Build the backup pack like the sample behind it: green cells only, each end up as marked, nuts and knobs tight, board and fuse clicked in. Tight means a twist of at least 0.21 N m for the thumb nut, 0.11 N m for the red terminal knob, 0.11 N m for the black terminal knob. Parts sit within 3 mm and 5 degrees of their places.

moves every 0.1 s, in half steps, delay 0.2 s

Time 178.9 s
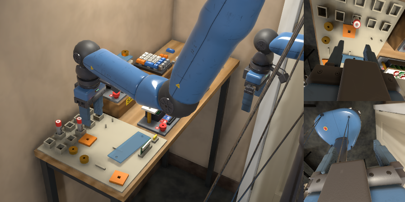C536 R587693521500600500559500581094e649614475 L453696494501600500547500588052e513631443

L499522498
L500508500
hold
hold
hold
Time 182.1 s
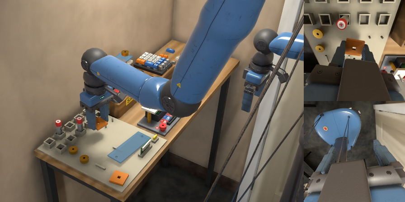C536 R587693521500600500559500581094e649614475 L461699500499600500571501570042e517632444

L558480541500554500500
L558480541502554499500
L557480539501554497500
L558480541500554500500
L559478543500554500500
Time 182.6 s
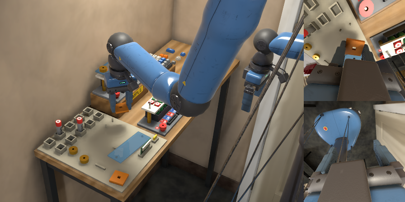C536 R587693521500600500559500581094e649614475 L480692513500600500598500520042e523632446

L561476543500554500500
L565476546499552498500
L570478550499552498500
L574480552500548500500
L569492548500534500500
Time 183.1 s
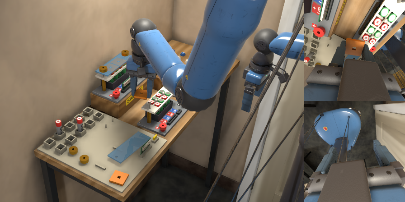C536 R587693521500600500559500581094e649614475 L497686525500600499595500468042e527631452

L559508540502520499500
L537518525
L515522510
L502514503499500498500
hold
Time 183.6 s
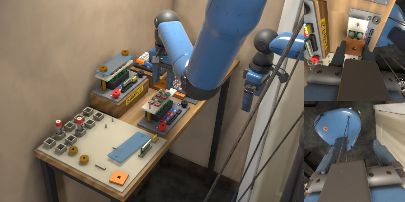C536 R587693521500600500559500581094e649614475 L512687536499600500585500447042e530629458

L499498498500500500500
hold
hold
L500506500
L500514500
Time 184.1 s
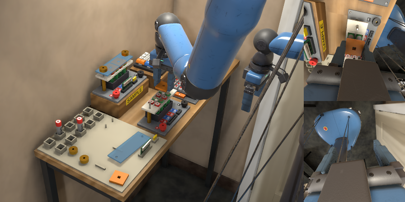C536 R587693521500600500559500581094e649614475 L512688536500600499585500447042e530629458

L500520500
L500522500
L500518500
L500510500
L500508500
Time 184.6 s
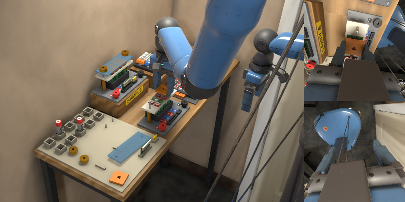C536 R587693521500600500559500581094e649614475 L512693536500600499585500447042e530629458

L500508500
L500504500
L500502500
hold
hold
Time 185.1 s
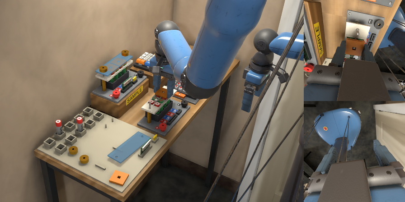C536 R587693521500600500559500581094e649614475 L512695536500600499585500447042e530629458

hold
L500498500500500500510
L500498500500500500507
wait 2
L500496500
L500486500
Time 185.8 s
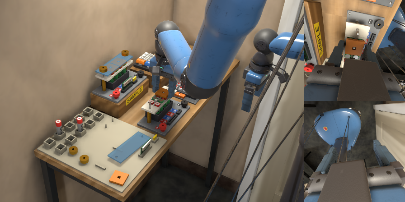C536 R587693521500600500559500581094e649614475 L512695536500600499585500447052e530629458

L498474492500498500503
L490464474
L480464454500498500500
L471480429500496500500
L466496411500494500500
